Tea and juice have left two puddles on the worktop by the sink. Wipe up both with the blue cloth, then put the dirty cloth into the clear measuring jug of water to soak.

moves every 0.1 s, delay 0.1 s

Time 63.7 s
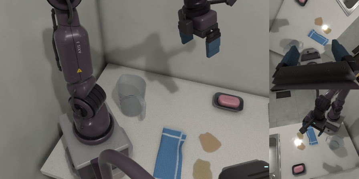C545 R549599392525597494549482415094e468545368

hold
R500502500499497500500
R500504499498493500500
R500508497495486501500
R499513495492477501500
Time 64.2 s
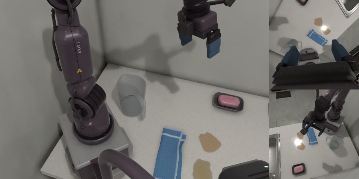C545 R549601392525597493558480421094e468545368

R499519494489467501500
R499523493486459501500
R499526492484454502500
R499527491483451503497
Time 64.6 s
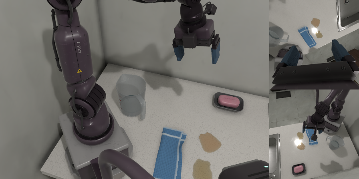C545 R549609389527596490588471461094e468545367

R499528491482451503500
R499528491481451503500
R499528491481451504500
R499527491480451505500
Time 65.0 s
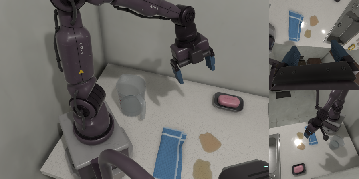C545 R548623385532594485586478546091e471545366

R499527492480452505500
R499527492479453505497
R499528491478453506500
R499528491478453507500
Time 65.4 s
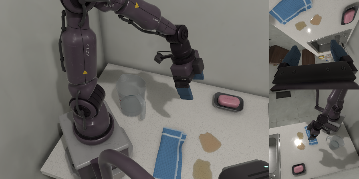C545 R548633382536591481543502590088e475545365

R499528491478454508500
R499527492477454508500
R499527492476455508500e528506493
R499527491475455508497
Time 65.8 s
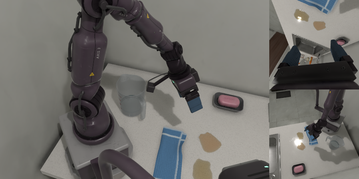C545 R548647378540588476467539586088e487547362

R499527491475455509500
R499528491474455510500
R499528491474456510500
R499527492474456511500
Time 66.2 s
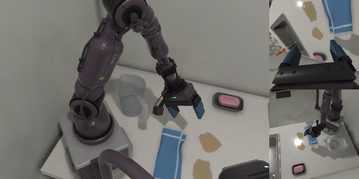C545 R547657374544585472423552537085e498550361

R499527492473456512500
R499527491472457513500
R499527491472459512500e533523504
R498528491473461511497e533526506
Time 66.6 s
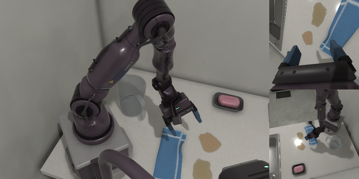C545 R547669370548582468414536463085e512557362

R495528491476467509500e532528510
R493528491479475507500e530531513
R490527491485483504500
R488526492491490501500
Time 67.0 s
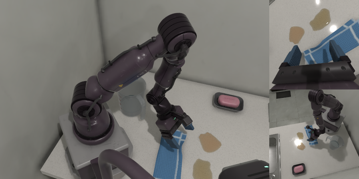C545 R544683366553576463440504420082e529573366

R488522493495495500500
R489518494498498499500
R492512496
R495507498
